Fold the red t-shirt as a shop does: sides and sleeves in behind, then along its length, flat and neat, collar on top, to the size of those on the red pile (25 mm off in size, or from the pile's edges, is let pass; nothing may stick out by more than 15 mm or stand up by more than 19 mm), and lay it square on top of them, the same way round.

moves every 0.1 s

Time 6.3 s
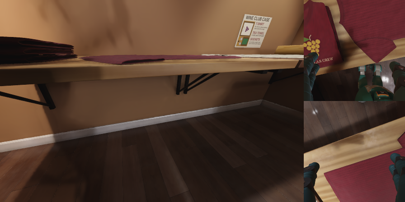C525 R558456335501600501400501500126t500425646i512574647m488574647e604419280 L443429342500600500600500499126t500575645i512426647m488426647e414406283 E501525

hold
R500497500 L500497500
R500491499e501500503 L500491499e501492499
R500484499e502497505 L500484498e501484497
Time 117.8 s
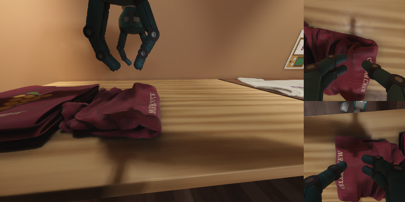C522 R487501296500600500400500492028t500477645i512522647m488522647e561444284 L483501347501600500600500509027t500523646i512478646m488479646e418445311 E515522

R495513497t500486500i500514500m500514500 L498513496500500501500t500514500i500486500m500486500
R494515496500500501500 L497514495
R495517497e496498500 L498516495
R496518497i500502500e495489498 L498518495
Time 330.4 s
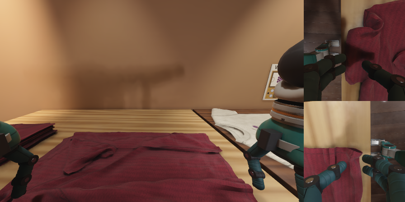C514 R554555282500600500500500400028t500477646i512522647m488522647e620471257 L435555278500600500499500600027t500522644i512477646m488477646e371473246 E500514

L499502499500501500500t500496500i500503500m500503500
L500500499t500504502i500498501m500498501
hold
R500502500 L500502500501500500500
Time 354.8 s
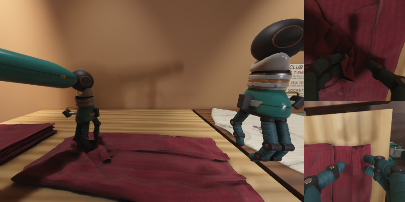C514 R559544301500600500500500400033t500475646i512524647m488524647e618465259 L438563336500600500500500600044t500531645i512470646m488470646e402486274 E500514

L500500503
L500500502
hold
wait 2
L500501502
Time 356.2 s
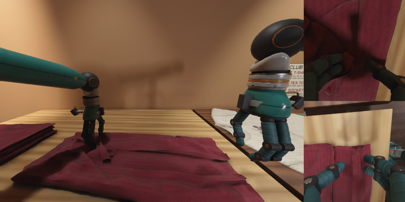C514 R559544301500600500500500400033t500475646i512524647m488524647e618465259 L439565344500600500500500600044t500531645i512470646m488470646e411488278 E500514

L502500510
L502500509
L502500508
L502500507
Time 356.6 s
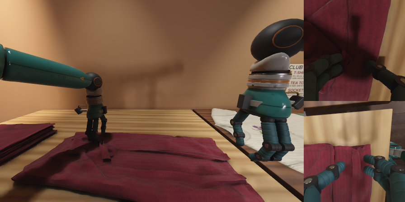C514 R559544301500600500500500400033t500475646i512524647m488524647e618465259 L440565348500600500500500600044t500531645i512470646m488470646e416489280 E500514

L501500506
hold
hold
L500500501
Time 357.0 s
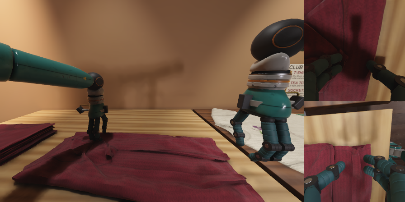C514 R559544301500600500500500400033t500475646i512524647m488524647e618465259 L440564350500600500500500600044t500531645i512470646m488470646e419489281 E500514

hold
hold
hold
hold
hold
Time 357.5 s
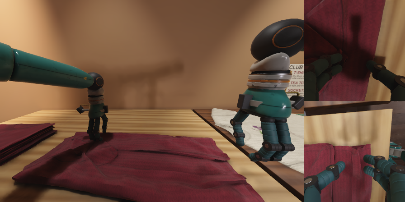C514 R559544301500600500500500400033t500475646i512524647m488524647e618465259 L440564350500600500500500600044t500531645i512470646m488470646e419489281 E500514

L499492499t500496500i500504500m500504500
L498484499
L497477498t500496500i500504500m500504500
L495474494t500496500i500504500m500504500
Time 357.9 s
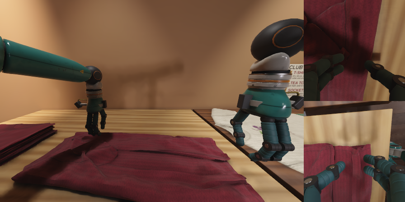C514 R559543301500600500500500400033t500475646i512524647m488524647e618465259 L440557349500600500500500600036t500527645i512473646m488473646e416486280 E500514

L490472489
L485473483t500486496i500511498m500511498
L482477479t500498500i500501500m500501500
L480480476t500490497i500508498m500508498
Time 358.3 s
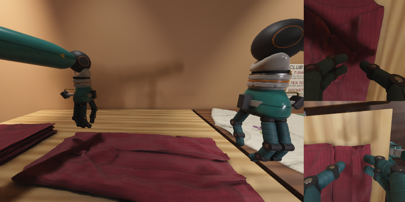C514 R559544301500600500500500400033t500475646i512524647m488524647e618465259 L433546341500600501500499600022t500519644i512480645m488479645e403478276 E500514

L479485474t500506502i500497501m500497501
L479489473
L480492475
L481495478
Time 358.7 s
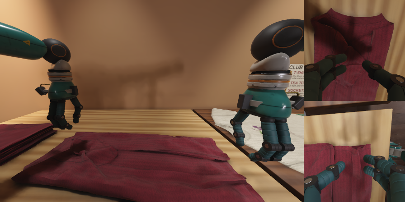C514 R559544301500600500500500400033t500475646i512524647m488524647e618465259 L424541330500600500500500600029t500523645i512478646m488478646e389474267 E500514

L484498481
L488499485
L494499492
hold
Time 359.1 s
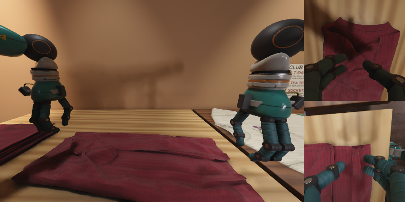C514 R559544301500600500500500400033t500475646i512524647m488524647e618465259 L420541325500600500500500600029t500524645i512477646m488477646e383472261 E500514

L500500500
hold
L500501499
L501504495
L501508490
L501512486
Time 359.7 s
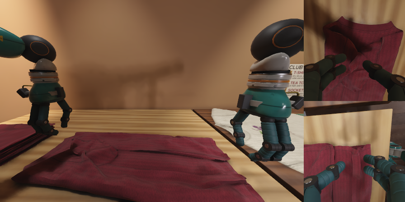C514 R559544301500600500500500400033t500475646i512524647m488524647e618465259 L420543322500600500500500600030t500524645i512477646m488477646e382473260 E500514

L501515483
L501519482
L502523482e494503493
L502525485
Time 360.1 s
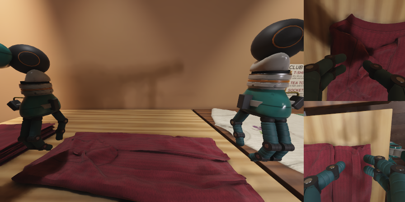C514 R559544301500600500500500400033t500475646i512524647m488524647e618465259 L421551315500600500500500600030t500524645i512477646m488477646e379474256 E500514

L501526488
L500526491
L500523494
L500519496
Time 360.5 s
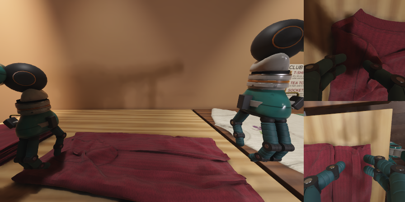C514 R559544301500600500500500400033t500475646i512524647m488524647e618465259 L421562311500600500500500600030t500524645i512477646m488477646e378479255 E500514

L500516498
L500509500
hold
hold
hold
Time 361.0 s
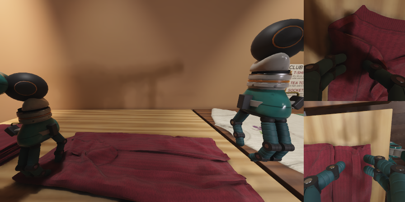C514 R559544301500600500500500400033t500475646i512524647m488524647e618465259 L421566310500600500500500600030t500524645i512477646m488477646e379481256 E500514

L500500498t500496500i500504500m500504500
L500500497
L500500497t500496500m500504500
L500500498t500496500i500504500m500504500
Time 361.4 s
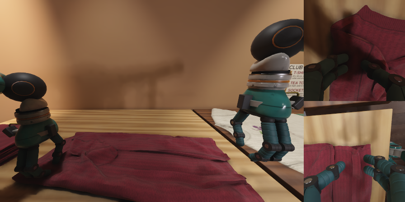C514 R559544301500600500500500400033t500475646i512524647m488524647e618465259 L421566309500600500500500600022t500520645i512481646m488481646e378481255 E500514

L500500498t500496500i500504500m500504500
L500500497t500496500m500504500
L500500497t500496500i500504500m500504500
L500500497t500496500i500504500m500504500
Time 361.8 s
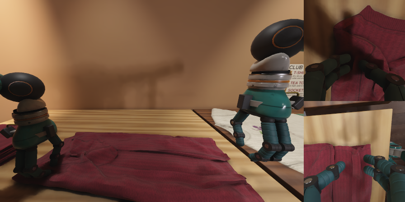C514 R559544301500600500500500400033t500475646i512524647m488524647e618465259 L421566308500600500500500600013t500515645i512486646m488485646e378480255 E500514

L500500497t500496500m500504500
L500500497t500496500i500504500m500504500
L500500498t500496500m500504500
L500500498t500496500i500503500m500504500
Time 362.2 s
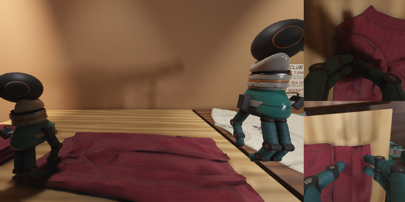C514 R559544301500600500500500400033t500475646i512524647m488524647e618465259 L421566307500600500500500600004t500511645i512490646m488490646e377480254 E500514

L500500498t500496500i500503501m500504500
Lt500496500i500503501m500505500
Lt500496500i500504500m500505500
Lt500495500i500505500m500505500
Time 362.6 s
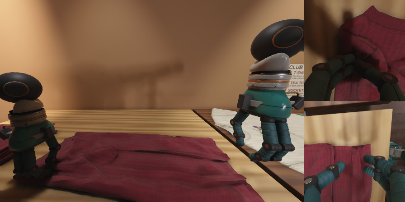C514 R559544301500600500500500400033t500475646i512524647m488524647e618465259 L421566306500600500500500600000t500508646i512493647m488493647e377480254 E500514

Lt500495500i500505500m500505500
Lt500494499i500505500m500506499
Lt500496499i500503499m500504499
L500498498t500485492i500511494m500512494
L499494493t500475486i500519490m500520490
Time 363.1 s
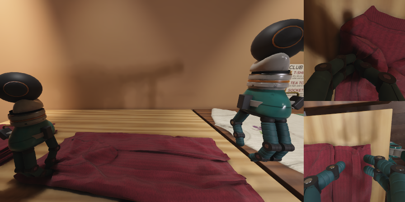C514 R559544301500600500500500400033t500475646i512524647m488524647e618465259 L421566306500600500500500600000t500507647i512495647m488494648e377480253 E500514

L499493492t500470481i500523487m500525486
hold
hold
hold
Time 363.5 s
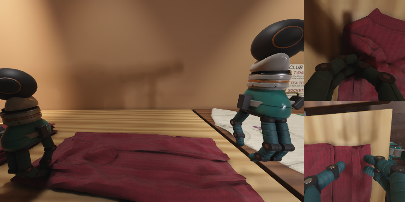C514 R559544301500600500500500400033t500475646i512524647m488524647e618465259 L421564304500600500500500600000t500505646i512497646m488495647e376479252 E500514

L500500500
hold
L500500499
L500500498
L499500496
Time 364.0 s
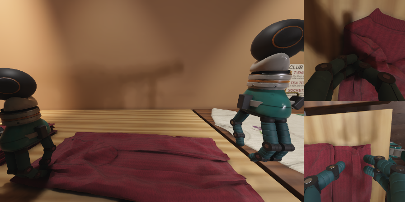C514 R559544301500600500500500400033t500475646i512524647m488524647e618465259 L421564303500600500500500600000t500505646i512497646m488495647e375478252 E500514

L499500495
L499500494
L498500493
L498500493
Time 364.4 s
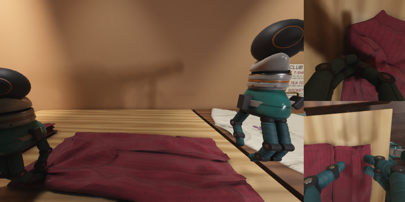C514 R559544301500600500500500400033t500475646i512524647m488524647e618465259 L420564301500600500500500600000t500505646i512497646m488495647e374478250 E500514

L498500493
L498501493
L499502494
L499503495
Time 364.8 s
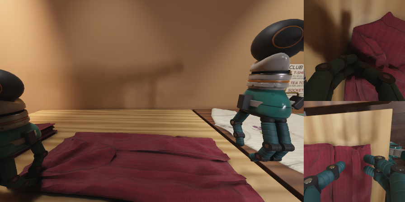C514 R559544301500600500500500400033t500475646i512524647m488524647e618465259 L420565298500600500500500600000t500505646i512497646m488495647e373477248 E500514

L499503496
L499502497
hold
hold
hold
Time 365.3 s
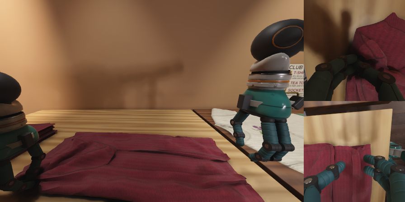C514 R559544301500600500500500400033t500475646i512524647m488524647e618465259 L419565297500600500500500600000t500505646i512497646m488495647e372478248 E500514

L500502501
L500503501
hold
L500501500
hold
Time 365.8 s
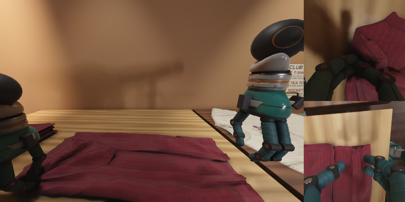C514 R559544301500600500500500400033t500475646i512524647m488524647e618465259 L419566297500600500500500600000t500505646i512497646m488495647e373478248 E500514

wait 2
L500500499t500476485i500517490m500520489
L500500498t500492493i500503496m500505495
L500500497t500512499i500486500m500488499
L500500497t500519500i500481501m500482500
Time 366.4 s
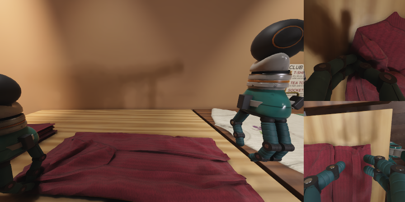C514 R559544301500600500500500400033t500475646i512524647m488524647e618465259 L419566296500600500500500600000t500506644i512495645m488493646e372478247 E500514

L500500497t500521501i500479501m500481500
L500500497t500513501i500488501m500488501
L500500497t500504500i500495500m500496500
L500500497
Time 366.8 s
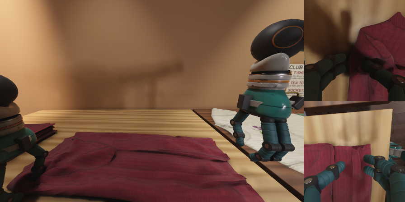C514 R559544301500600500500500400033t500475646i512524647m488524647e618465259 L419566295500600500500500600032t500525645i512477647m488476647e372478247 E500514

L500500497
L500500497
L500500497
L500500498
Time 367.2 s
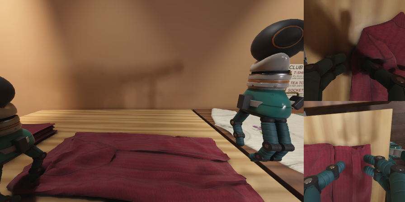C514 R559544301500600500500500400033t500475646i512524647m488524647e618465259 L419566294500600500500500600031t500525645i512477647m488477647e371478246 E500514

L499500499
hold
hold
hold
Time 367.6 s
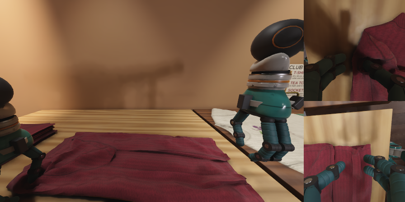C514 R559544301500600500500500400033t500475646i512524647m488524647e618465259 L419566293500600500500500600031t500525645i512477647m488477647e371477246 E500514

L501492500
L501484501
L501477504
L503474506
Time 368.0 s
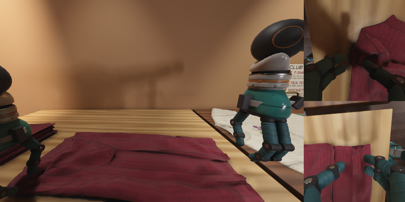C514 R559544301500600500500500400033t500475646i512524647m488524647e618465259 L420559295500600500500500600031t500525645i512477647m488477647e371475245 E500514

L508471509
L513471512e507488510
L518474514
L523477516
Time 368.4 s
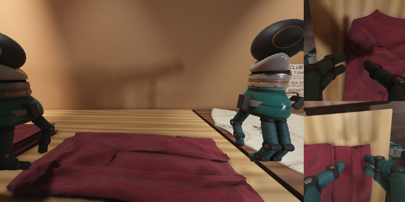C514 R559544301500600500500500400033t500475646i512524647m488524647e618465259 L426547300500600500500500600031t500525645i512477647m488477647e374470249 E500514

L526481517
L528485517
L529488517
L529490517
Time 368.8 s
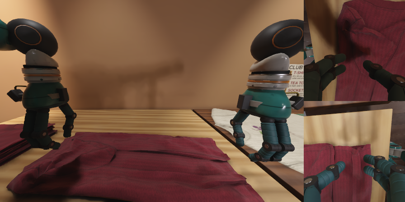C514 R559544301500600500500500400033t500475646i512524647m488524647e618465259 L438540308500600500500500600031t500525645i512477647m488477647e381470259 E500514

L527493517
L525496515
L521498512
L516499509
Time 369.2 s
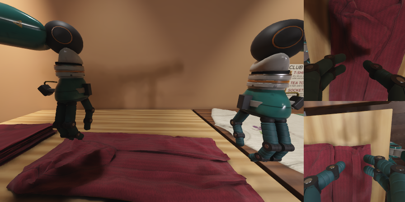C514 R559544301500600500500500400033t500475646i512524647m488524647e618465259 L448539314500600500500500600031t500525645i512477647m488477647e390472267 E500514

L509500505
hold
hold
hold
L492501498
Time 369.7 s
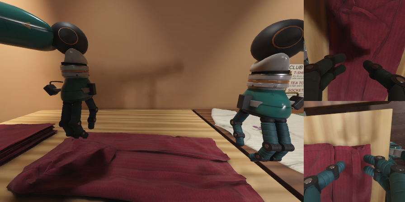C514 R559544301500600500500500400033t500475646i512524647m488524647e618465259 L450539315500600500500500600031t500525645i512477647m488477647e392472269 E500514

L483503497
L476504496
L472505494
L468505493
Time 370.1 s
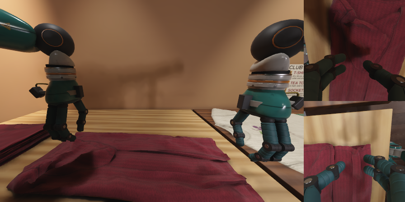C514 R559544301500600500500500400033t500475646i512524647m488524647e618465259 L440540313500600500500500600031t500525645i512477647m488477647e386472263 E500514

L466506493
L467506493e482495481
L470505494
L475504495
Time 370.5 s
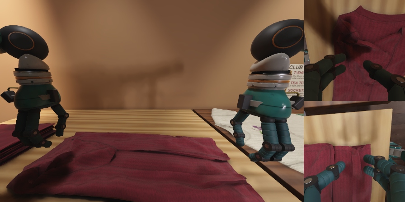C514 R559544301500600500500500400033t500475646i512524647m488524647e618465259 L426543310500600500500500600031t500525645i512477647m488477647e378470255 E500514

L481503496
L490502498
L497501499
hold
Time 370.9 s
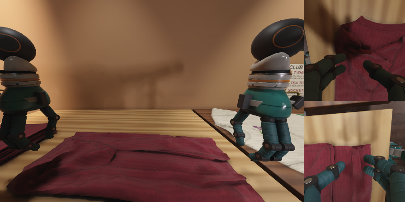C514 R559543301500600500500500400033t500475646i512524647m488524647e618465259 L421543308500600500500500600031t500525645i512477647m488477647e375470252 E500514

hold
L506504501
L513508502
L518513503
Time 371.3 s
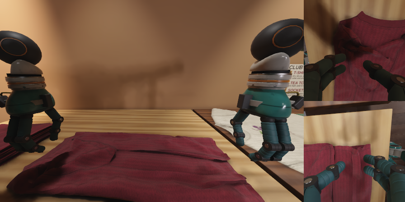C514 R559543301500600500500500400033t500475646i512524647m488524647e618465259 L425546309500600500500500600031t500525645i512477647m488477647e377471254 E500514

R500500501 L519516503
L519522503
L516527502
L509529501
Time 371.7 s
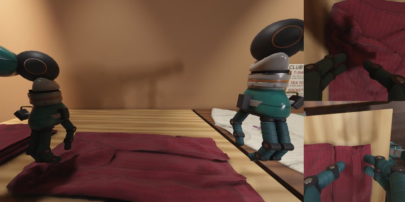C514 R559543301500600500500500400033t500475646i512524647m488524647e618465259 L432556310500600499500501600031t500525645i512477647m488477647e381477259 E500514

L503527500
L500523500
L499518500
L499510500
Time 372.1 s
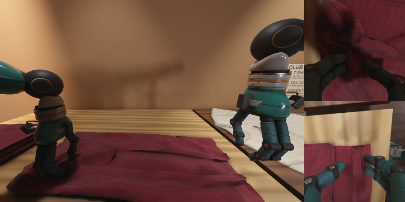C514 R559543301500600500500500400033t500475646i512524647m488524647e618465259 L432565310500600500500500600031t500525645i512477647m488477647e383482260 E500514

L499503500
hold
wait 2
L497500500
L493500500
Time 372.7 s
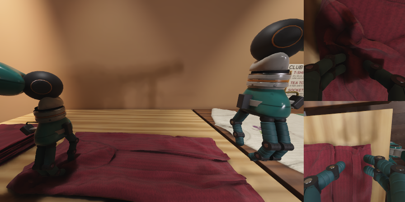C514 R559543301500600500500500400033t500475646i512524647m488524647e618465259 L431565310500600500500500600031t500525645i512477647m488477647e383483260 E500514

L490500500
L489500500
L487501501
L486501501
